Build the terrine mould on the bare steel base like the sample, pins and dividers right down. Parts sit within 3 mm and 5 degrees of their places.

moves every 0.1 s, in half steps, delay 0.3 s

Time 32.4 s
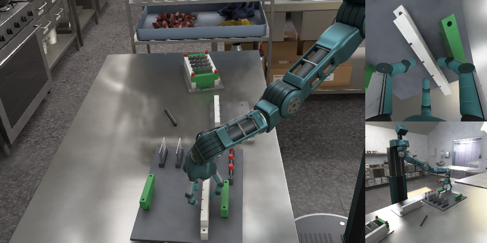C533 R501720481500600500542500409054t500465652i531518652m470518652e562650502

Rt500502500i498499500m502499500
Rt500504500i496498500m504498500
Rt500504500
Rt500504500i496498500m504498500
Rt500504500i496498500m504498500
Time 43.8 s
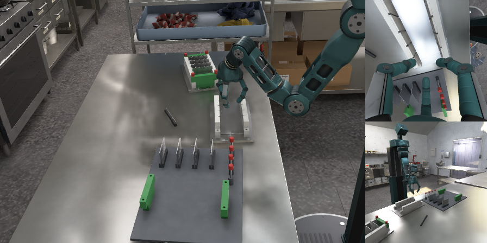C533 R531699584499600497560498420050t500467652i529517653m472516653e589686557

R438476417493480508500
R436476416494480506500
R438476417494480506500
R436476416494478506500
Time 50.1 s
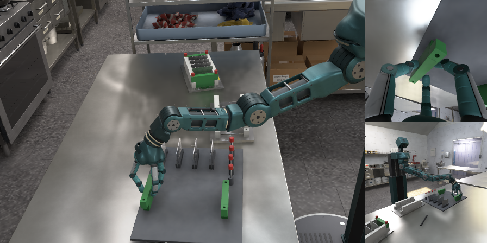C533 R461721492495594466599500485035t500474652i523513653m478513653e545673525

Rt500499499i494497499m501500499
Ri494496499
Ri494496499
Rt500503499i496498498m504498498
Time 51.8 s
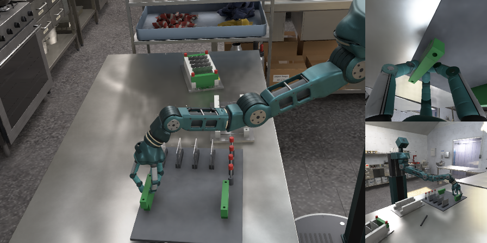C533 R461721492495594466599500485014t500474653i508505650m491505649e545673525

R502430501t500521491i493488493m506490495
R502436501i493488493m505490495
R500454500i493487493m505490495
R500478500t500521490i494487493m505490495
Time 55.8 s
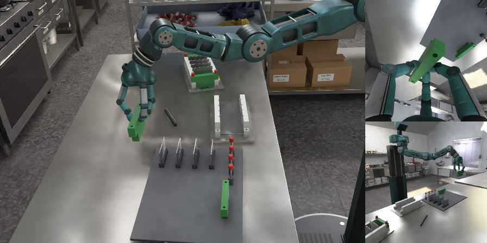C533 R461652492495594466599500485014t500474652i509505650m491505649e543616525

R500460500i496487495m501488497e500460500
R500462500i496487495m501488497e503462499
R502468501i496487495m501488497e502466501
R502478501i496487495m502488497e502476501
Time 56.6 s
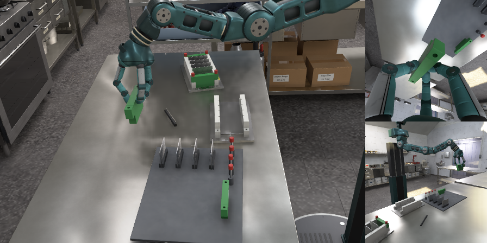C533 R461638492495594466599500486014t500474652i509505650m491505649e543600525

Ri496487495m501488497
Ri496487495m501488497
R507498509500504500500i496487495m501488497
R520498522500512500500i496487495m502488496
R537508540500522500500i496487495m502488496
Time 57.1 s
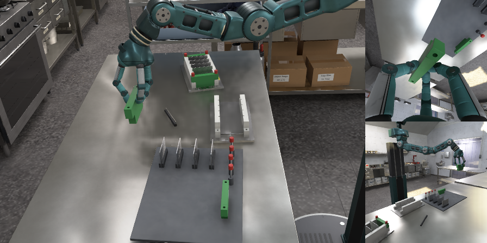C533 R460638492495594466599500485014t500474652i509505650m491505649e543600525

R554522557501530503500i496487495m502488496
R567536570500536500500i496487495m501488496
R569544575500540500500i496487495m501488496
R571550576500540500500i496487495m501488496
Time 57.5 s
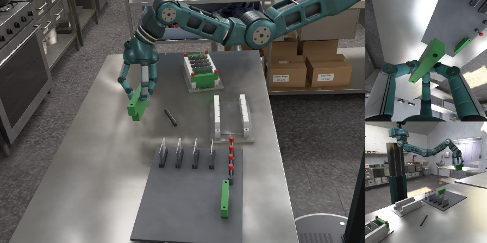C533 R464638496492594466597500477014t500474652i509505650m491505649e546609526

R570552573500540500500i496487495m501488497
R569554575501540498500i496487495m502488497
R567556574503538499500i496487495m502488497
R570558573503538499500i496487495m502488496
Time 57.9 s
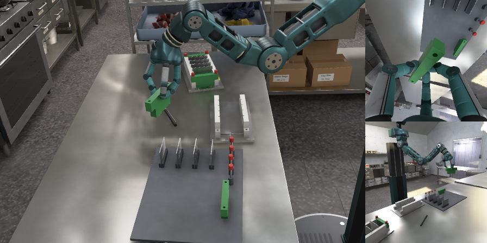C533 R478647511482594470588502452014t500474652i509505650m491505649e557631531

R570558573502540501500i496487495m502488496
R568560572502540501500i496487495m501488496
R566560572501538498500i496487495m501488496
R566562572501538498500i496487495m501488496
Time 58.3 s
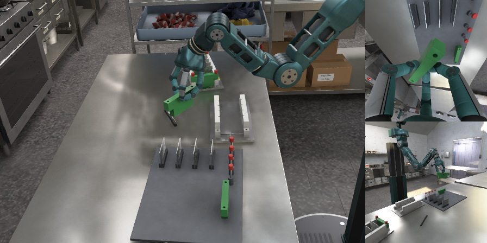C533 R493659527474594477570502429014t500474652i509505650m491505649e571646536

R566562572502538501500i496487495m502488496
R565562569502538501500i496487495m502488496
R565564567503538499500i496487495m502488496
R565566569503538499500i496487495m501488496
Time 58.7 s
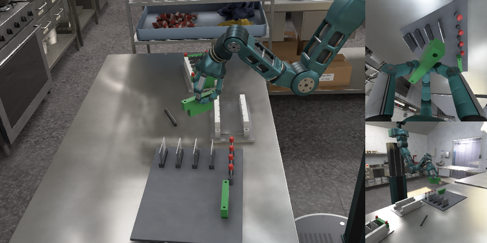C533 R507671542468594485547502412014t500474652i509505650m491505649e587656541

R562566566502536501500i496487495m501488496
R560568565502534501500i496487494m502488496
R557568560500532500500i496487495m502488497
R547560548501528498500i496487495m502488497
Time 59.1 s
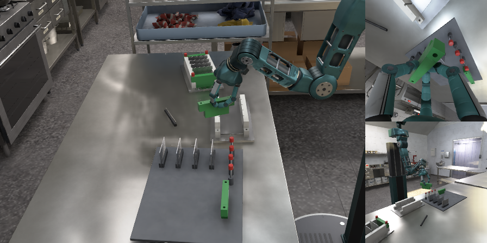C533 R520685557465594496521503402014t500474652i509505650m491505649e603662544

R533548533503520499500i496487495m502488496
R517532519503510499500i496487495m502488496
R506518506i496487495m502488496
R500508500500500500500i496487495m501488496
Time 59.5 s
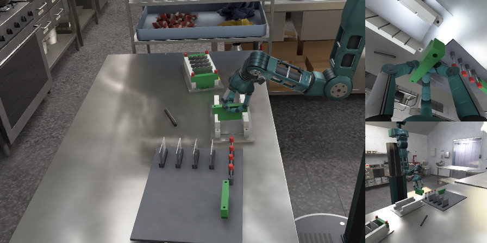C533 R532699570465593504498503400014t500474652i509505650m491505649e615664545

Ri496487495m501488496
Ri496487495m501488496
Ri496487495m502488496
Ri496487495m502488496
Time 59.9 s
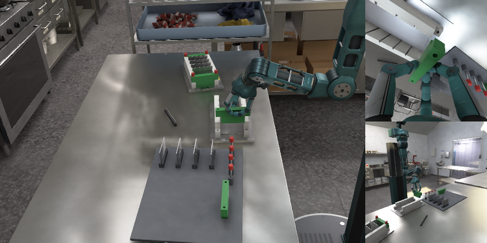C533 R534704573465594506493504400014t500474652i509505650m491505649e618664545

Ri496487495m502488496
Ri496487495m502488496
R499502502i496487495m501488497
R497506503i496487495m501488497
R497508503497500501500i496487495m502488496
R497510501i496487495m502488496
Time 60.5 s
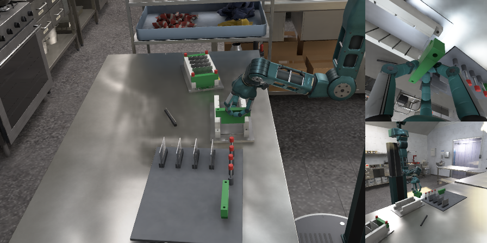C533 R534704572465594506493504400014t500474652i509505650m491505649e618664545

R498510499i496487495m502488496
R500510500i496487495m502488496
R500510500i496487495m502488496
R502510501i496487495m502488496
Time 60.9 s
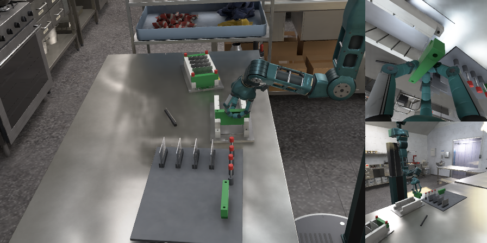C533 R534706573465593505493503400014t500474652i509505650m491505649e618664545

R500510500i496487495m502488496
R500512500i496487495m502488496
R500512500i496487495m502488496
R502510501i496487495m502488496
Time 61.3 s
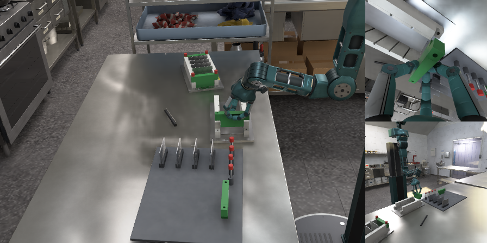C533 R534709573465593505493503400014t500474652i509505650m491505649e618664545

R500510500i496487495m502488496
R500510500i496487495m502488496
R500510500i496487495m502488496
R500510500i496487495m502488496
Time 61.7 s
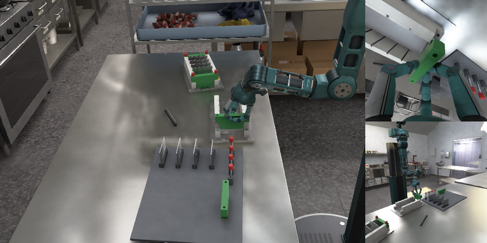C533 R534711573465593505493503400014t500474652i509505650m491505649e618664545

R500510500i496487495m502488496
R500510500i496487495m502488496
R502512501i496487495m502488496
R502512501i496487495m502488496
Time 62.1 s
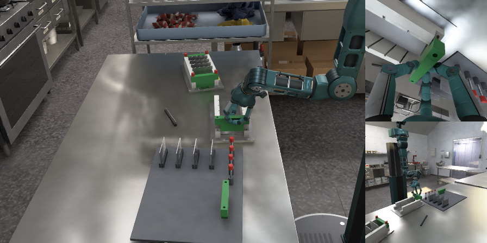C533 R534714573465593505493503400014t500474652i509505650m491505649e618665545

R500510500i496487495m502488496
R500510500i496487495m502488496
R500510500i496487495m502488496
R500510500i496487495m502488496
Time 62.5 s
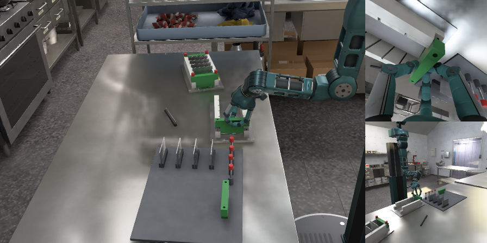C533 R534716573465593505493503400014t500474652i509505650m491505649e619665545

R500510500i496487495m502488496
R500510500i496487495m502488496
R500510500i496487495m502488496
R502510501i496487495m502488496
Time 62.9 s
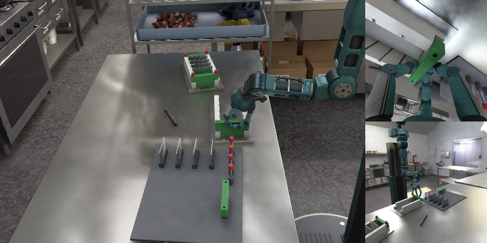C533 R534719573465593505493503400014t500474652i509505650m491505649e618665545

R502508501i496487495m502488496
Ri496487495m502488496
Ri496487495m502488496
R500500500i496487495m502488496
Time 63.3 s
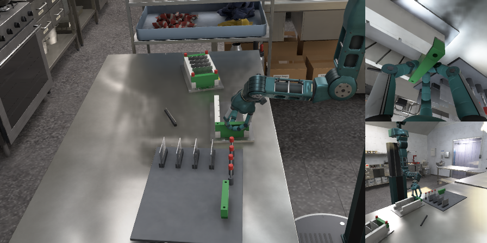C533 R534721573465593505493503400014t500474652i509505650m491505649e618665545

Ri496487495m501488496
Rt500511496i497495498m502495499
Rt500500501i499500500m501500500
Rt500499500i501501500m499500500
Rt500499500i502501500m498501500
Rt500499499i502501500m497501500
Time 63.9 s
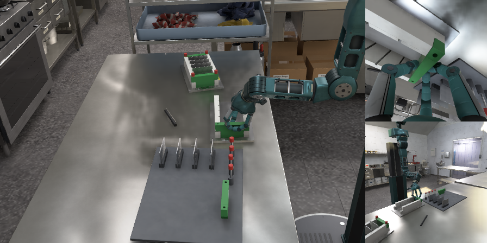C533 R534721573465593505493503400014t500474652i509505650m491505649e619665545

Rt500498499i503502500m497502500
Rt500493499i513508501m486508501
Ri518510502m486508503
Rt500497500i513507502
Rt500502500
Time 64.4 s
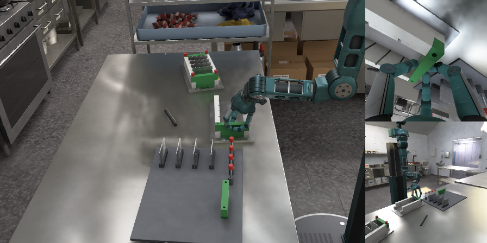C533 R534721573465593505493503400020t500470652i511506650m489507649e619665545

Rt500504501
Rt500504500m499501500
hold
hold
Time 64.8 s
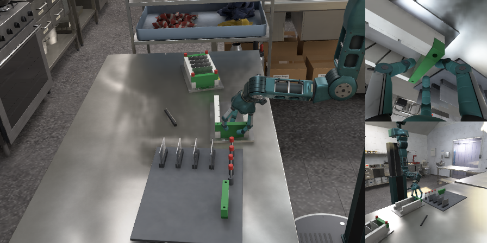C533 R534721573465593505493503400045t500466652i526515652m475514652e619665545

R500480500t500498500i503502500m497502500
R498456499
R498430495
R497416484499498497500t500499500
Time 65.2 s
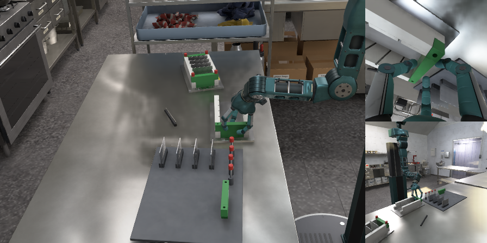C533 R534721573465593505493503400043t500469652i526515652m474515652e619665545

R490430450496492494500
R482456418494486492500
R478474399494484492500
R479484395494484492500
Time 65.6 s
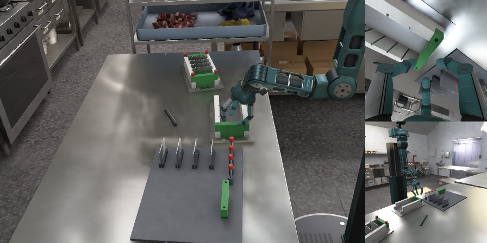C533 R534708572465594505494503400049t500467652i529517652m472516652e617664545

R480492393493484489500
R479496395493484489500
R477500395493484489500
R477504395495484490500
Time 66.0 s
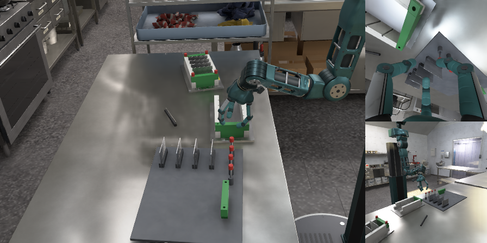C533 R530701552470595498504499400050t500467652i529517652m472516652e611664543

R477506395495484490500
R477508395494484492500
R479510395494482492500
R479514395495482490500
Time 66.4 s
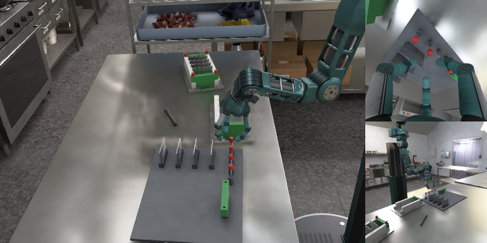C533 R525701530478597492515495401050t500467652i529517652m472516652e601661537

R479518395495484490500
R479520397495486490500
R479524404497486490500
R482528413497486490500
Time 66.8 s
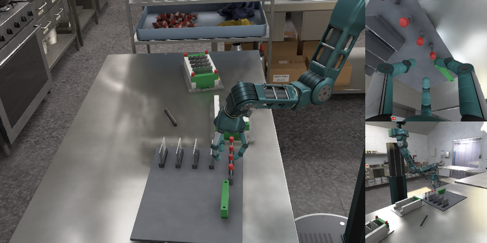C533 R521703507487598487527491404050t500467652i529517652m472516652e591656528

R489528435498488493500
R493526459
R498518482498498499500
R499510497
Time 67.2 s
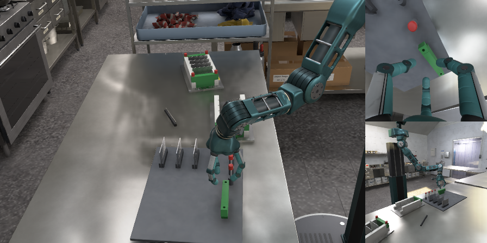C533 R517708486496599484536486408050t500467652i529517652m472516652e581647516

R499506502
hold
hold
hold
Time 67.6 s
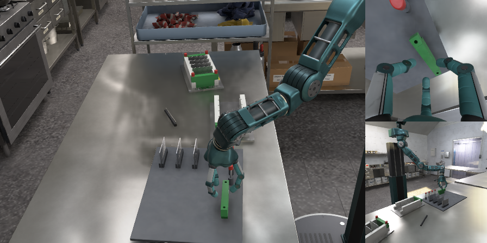C533 R516712481498599483538485409050t500467652i529517652m471516652e577643512

R501518503
R503536503
R503540503
R500532500
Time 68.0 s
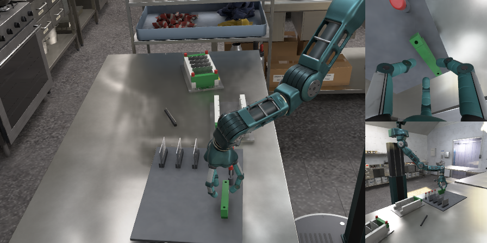C533 R516713481498598483538485409050t500467652i529517652m471516652e577643512

R500518500
hold
R500500500
Rt500502500i498499500m502499500
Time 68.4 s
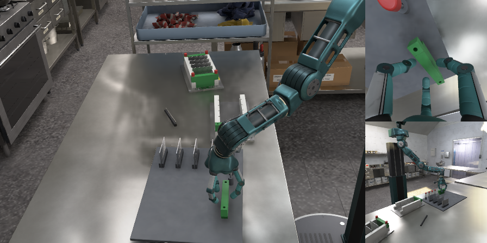C533 R516720481498598483538485409050t500467652i529517652m471516652e576642511

Rt500504500i496498500m504498500
Rt500504500
Rt500504500i496498500m504498500
Rt500504500i496498500m504498500
Rt500504500i496498500m504498500
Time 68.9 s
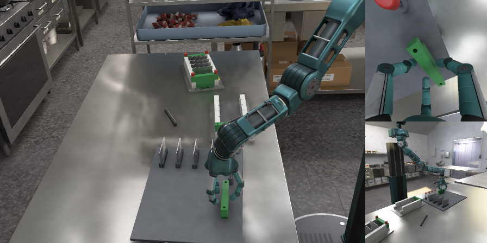C533 R516721481498598483538485409046t500469652i528516652m473516652e576642511

Rt500504500i496498500m504498500
Rt500504500i496498500m504498500
Rt500504500i496498500m504498500
Rt500504500i496498500m504498500
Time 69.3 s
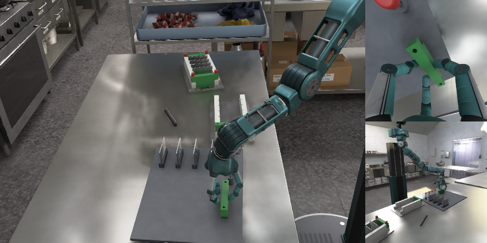C533 R516721481498598483538485409036t500474652i523514652m477513652e576642511

Rt500504500i501500500m504498500
Rt500499500m504497500
Rt500503499i493496498m505497498
Rt500509496i485491494m511493494
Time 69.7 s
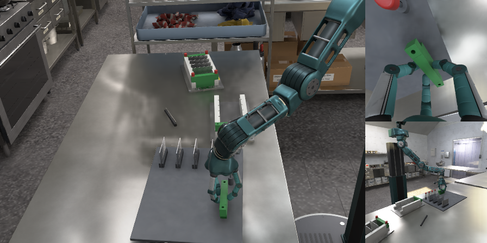C533 R516721481498598483538485409028t500478652i521512653m481511652e576642511

Ri485491493
Rt500509496i484491492m512493493
Rt500508496i483490491
hold
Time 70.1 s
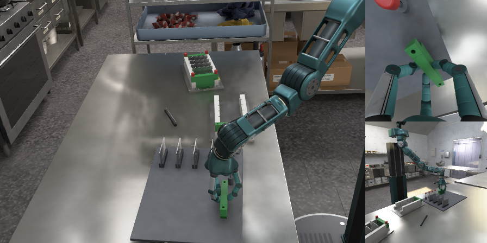C533 R516721481498598483538485409023t500481652i520512653m485509652e576642511

hold
hold
R500496500m510494494
R500484500
